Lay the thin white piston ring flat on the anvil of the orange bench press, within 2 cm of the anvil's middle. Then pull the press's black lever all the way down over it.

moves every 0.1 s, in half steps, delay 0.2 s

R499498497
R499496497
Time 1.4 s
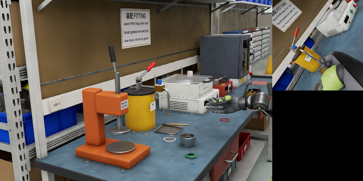C512 R585594600400504497498526597083t516498613i525600610m507602614r489602610l471598591e690637576

R498488499e500490500
R498476499e500478500
R499466497e500468500
R499458497e500460500
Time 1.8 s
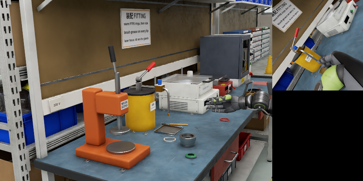C512 R585593601400504497498526596083t516498613i525600610m507602614r489602610l471598591e690637576

R499448497e497452501
R499450497e497454501
R498456499e500458500
R498456499e500458500
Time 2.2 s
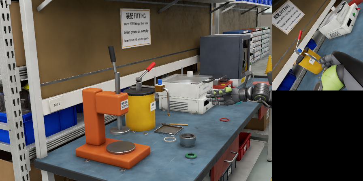C512 R586583600400504497498526597083t516498613i525600610m507602614r489602610l471598591e690628576

R498456499e500458500
R499458497e500460500
R498460499e503462499
R498460499e503460499
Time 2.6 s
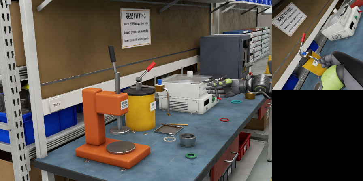C512 R585574600400504497498526597083t516498613i525600610m507602614r489602610l471598591e690619577

R499456497e501458498
R499458497e500462500
R499462497e500466500
R498466499e500468500
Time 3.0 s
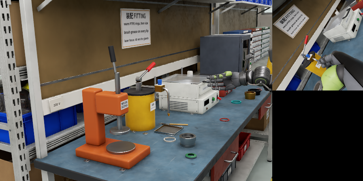C512 R585565600400504497498526597083t516498613i525600610m507602614r489602610l471598591e690610576

R499468497e502470501
R499464497e502466501
R498460499e503460499
R498454499e501456498
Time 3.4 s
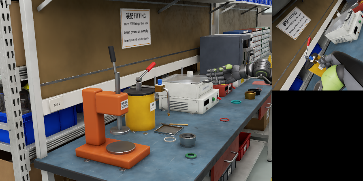C512 R585558600400504497498526597083t516498613i525600610m507602614r489602610l471598591e690603577

R499460497e500462500
R499462497e500466500
R498464499e500466500
R498466499e503468499
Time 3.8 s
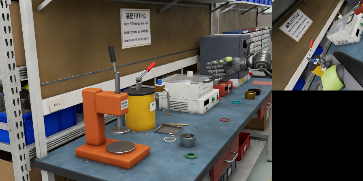C512 R585549600400504497498526597083t516498613i525600610m507602614r489602610l471598591e690594576

R499474497e505472499
R499484497
hold
hold
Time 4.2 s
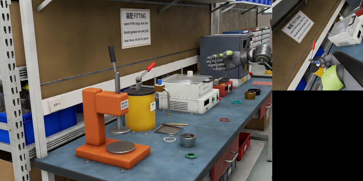C512 R586543601400504497498526596083t516498613i525600610m507602614r489602610l471598591e690587576

hold
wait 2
Ri499500500m500494500r500499500
Ri496500500m499475496r499482503l500494503
Ri494500499m499454479r498455493l501471505
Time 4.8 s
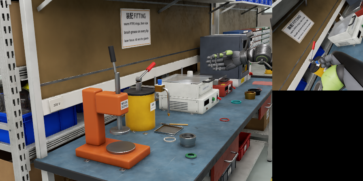C512 R585543601400504497498526596083t516498613i525600610m507602614r489602610l471598591e690586576

Ri494500499m500456464r499446469l503450490
Ri495500499m500474464r500464454l503454468
Rm500491478r501487460l502475464
Rm501498491r501499482l501494477
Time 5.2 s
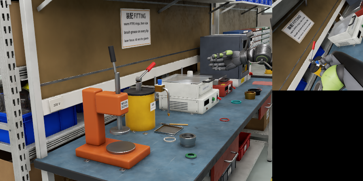C512 R585543601400504497498526596065t516498613i520600609m505559597r487559604l472569596e690586576

Rm500499495r501499495l500501491
Rm500500496r500500497l500500496
R490508501503498499500t500505500i500491499m500500497
R475522506510498499500t500510498i502483490r500501498
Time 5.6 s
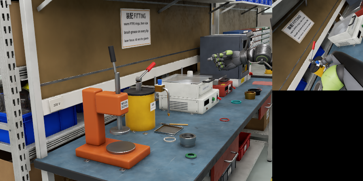C512 R585543601400504497498526596060t516498613i517600609m506550574r488545566l474544561e690586576

R457542513517496499500t500512494i502483489
R439558519523494497500t501512489i502489490
R430572523527494498500t502512486i501491496
R426578525530492497500t502510489i501491499
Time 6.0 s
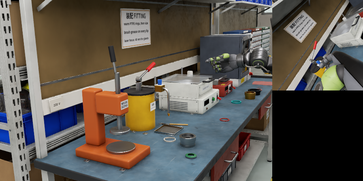C512 R581548602400505496497520598043t516507612i518583602m506550571r488546563l474544558e690587577

R429580525529492494500t501510493i501489499
R432582524530490493500t501509497i501495499
R438582521532488494500t500511499i501495499
R445586518533486492500t500509500
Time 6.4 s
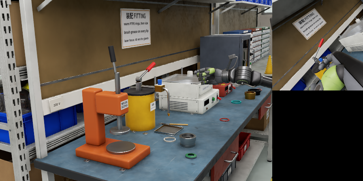C512 R566564608401509491491499600024t518520598i520573598m506550571r488546563l474544558e686586579

R451586515532486489500t500502500i500499500
R462582512532484489500t500498499i500496499m500500498r500501498l500500498
R473578514532482486500t500499500i500500501m501500500r500501500l501500500
R482574517530484485500t500503500m500500501r500500501
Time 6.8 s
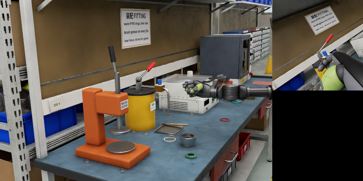C512 R554582612403518485481477595012t519531598i521568597m506550571r488546563l474544558e679585582

R487572518529486483500m500500501l500500501
R491568518530486478500t500501499i500499499
R493562519526486476500t500502498i500496498m500500498r500500498l500500499
R492554516523486474500t500500499i500499500m499500500r499500500l500500501
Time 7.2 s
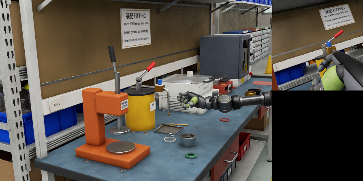C512 R549599615408532478466460585011t519531598i521568598m506550571r488546564l475544558e674589584

R492546514521484473500t500503499i500498499m500500499r500500499l500500499
R488536512521482473500t500501501i500502501m500500501r500500501l500500501
R491530511519480472500
R494522513517480473500
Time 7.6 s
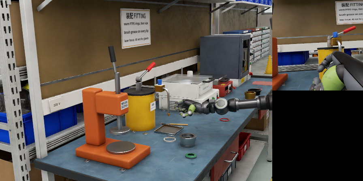C512 R548612619418553476449454573009t519532596i521566597m506550570r488546563l474544558e670594585

R501518514515478472500
R502516515512478472500
R505518515512478472500
R506518513510480471500
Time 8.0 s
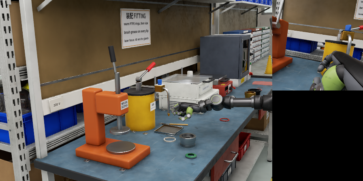C512 R547618622435571472430459558009t519533597i521567597m506550571r488546564l474544558e664595586

R505520510510482469500
R502524504508482467500
R498534496506484466500
R491546488506486466500
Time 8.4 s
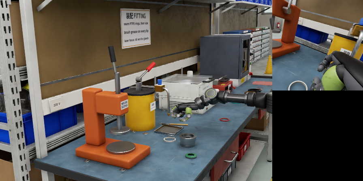C512 R549623625456585470415472544009t519533597i521567597m506550571r488546564l474544558e654594586

R487548483505488473500
R485544482501492482500
R490532485501496491500
R496514491
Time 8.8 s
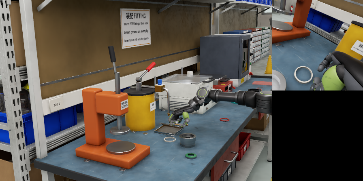C512 R548633624480593470406491533009t519533597i521567597m506550571r488546564l474544558e642592584

R500500496500500500500
R501498498
hold
hold
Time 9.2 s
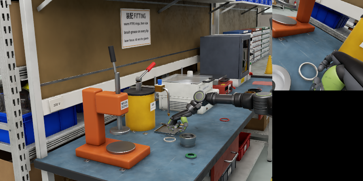C512 R547637622485594469405495531009t519533597i521567597m506550571r488546564l474544558e640593584

hold
hold
R500494496
hold
hold
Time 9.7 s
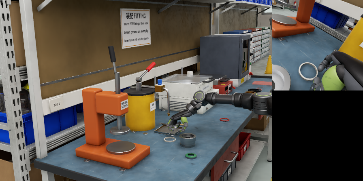C512 R547637622485594469405495531009t519533597i521567597m506550571r488546564l474544558e639593584

hold
R499506490505500496500
R495516481508500491500
R493524473510500487500
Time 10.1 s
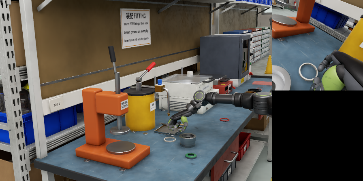C512 R547637622485594469405495531009t519533597i521567597m506550571r488546564l474544558e640593584

R492528471511500486500
R495528478509500489500
R496524484506500494500
R499520490
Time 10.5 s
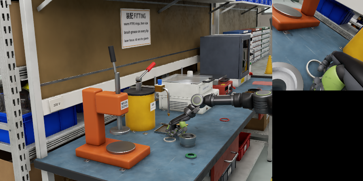C512 R545643617494597476405501531009t519533597i521567597m506550571r488546564l474544558e640592584

R500516493
R500508496
hold
hold
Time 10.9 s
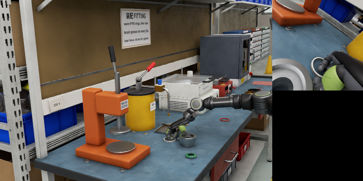C512 R545647616495597478405502531008t519534597i521567597m506550571r488546564l474544558e639592584

Rt500501501i500497499
Rt499504501i500495499
Rt500504501
R499504497i501496500
Ri501496499
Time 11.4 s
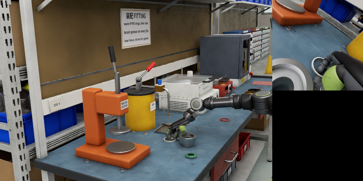C512 R545647616495597478405502531006t519535596i521565597m506550571r488546564l474544558e639592584

Ri501496499
Rt500496501i501495499
Rt500498501i500499500
Rt500501500i500498499m500500499r500500499l500500499
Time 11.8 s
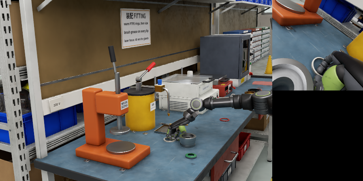C512 R545647616495597478405502531000t519538596i522560596m506550571r488546564l474544558e639592584

Rt500504499i500498498m500500497r500500497l500500498
hold
Ri500498499m500500497l501500498
R501500498t500502500m500500497r500500498l501500498
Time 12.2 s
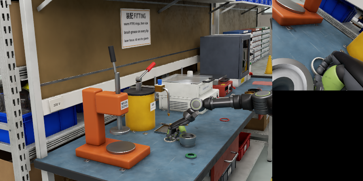C512 R545647616495597478405502531000t519540595i522557595m506550569r488546562l474544557e639592584

R501494498r500500498
R501484498t500502500m500500497r500500498l500500498
R501470498i500498499r500500498l500500498
R499460497t500501500m500500498
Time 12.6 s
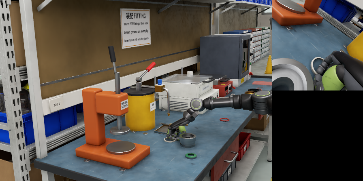C512 R545646616495597478405502531000t519540596i522557595m506550566r488546560l475544555e639592584

R499456497i500499499r500501499l500501499
R499460497m500500501
R501474498r500501501
Rr500500501l500500501
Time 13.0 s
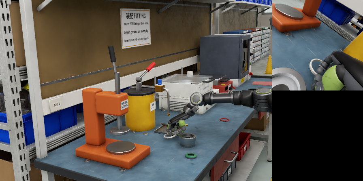C512 R545639616495597478405502531000t519540596i522557595m506550563r488547558l475544553e640589584

Rm500500501
hold
R498498496
R490496494500504504500
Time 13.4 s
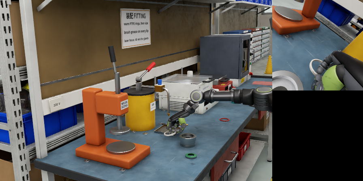C512 R545637616495597478405502531000t519540596i522557595m506550565r488547559l475545554e640588584

R481492493497510510500
R467490492494518517500e503508502
R457488490494524522500e502508501
R452486487494526525500e499506502
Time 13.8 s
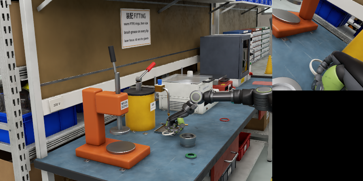C512 R542636615489597476407499536000t519540596i522557595m506550565r488547559l475545554e640588584

R450484486493526526500
R449484480492526525500
R446486477491528523500
R443484467492530521500
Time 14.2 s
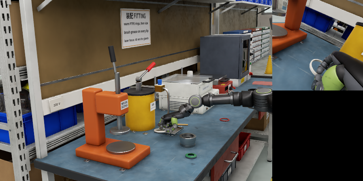C512 R531633613468591475417485553000t519540596i522557595m506550565r488547559l475545554e640589584

R439484458491532515500
R439482442489532510500e451458473
R439480430489532503500e441466466
R445482417488532493500e438474460
